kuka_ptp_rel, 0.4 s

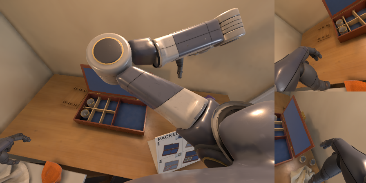R joints -33 106 73 117 -74 -102 -93, 416 -294 1222, 0 0 -100, 98 20 0, 96, tips 15 -12 123, 24 105 124, 6 106 125, -10 40 66, -21 39 60. L joints 107 97 -121 104 112 -25 -34, 346 452 1002, 0 0 -100, -98 20 0, 72, tips 15 -3 124, 24 -90 126, 7 -91 125, -10 -40 66, -21 -39 59. Torso joints 701. Base. Head -19 53. Camera 103 -22 1553, 57 -20 -80, -32 -95 0

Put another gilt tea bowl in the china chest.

R: PTP_REL {A1 8.94, A2 -3.01, A3 14.08, A4 1.78, A5 6.76, A6 1.98, A7 -15.41}
R: GRIP(95.4)
R: SET_thumb({thumb_x 0.2, thumb_y 4.8, thumb_z 1.0})
R: SET_index({index_x 0.8, index_y -4.6, index_z 1.2})
R: SET_middle({middle_x 0.0, middle_y -4.7, middle_z 0.0})
L: PTP_REL {A1 0.11, A2 0.11, A3 0.23, A4 0.04, A5 0.19, A6 -0.23, A7 -0.09}
L: GRIP(72.4)
SET_torso({t1 -1.5})
